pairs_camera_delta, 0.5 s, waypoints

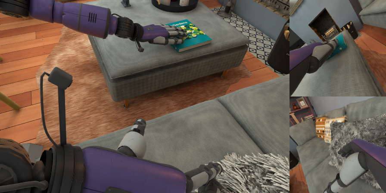R 69 121 452, 41 -9 91, 81 49 -32, 168, tips 26 -19 216, 37 182 218, 7 183 219, -22 184 213, -49 181 180. L 111 -264 1193, 27 48 83, -80 60 -9, 54, tips 97 -181 130, 46 -253 168, 8 -271 175, -31 -255 169, -70 -215 149. Camera 1057, 2 -65 -76

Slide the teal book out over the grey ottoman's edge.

R: position x=+0 y=+2 z=+2 rotation rx=+0.6 ry=-0.2 rz=+0.1 thumb thumb_x=+0 thumb_y=+0 thumb_z=+0 ring ring_x=-1 ring_y=+1 ring_z=+0 little little_x=+0 little_y=+0 little_z=+0 | L: position x=-4 y=-3 z=-8 rotation rx=-2.1 ry=-2.1 rz=+1.5 grip=-6 thumb thumb_x=+0 thumb_y=+0 thumb_z=+0 index index_x=+0 index_y=+3 index_z=+3 middle middle_x=+0 middle_y=+8 middle_z=+9 ring ring_x=-1 ring_y=+4 ring_z=+5
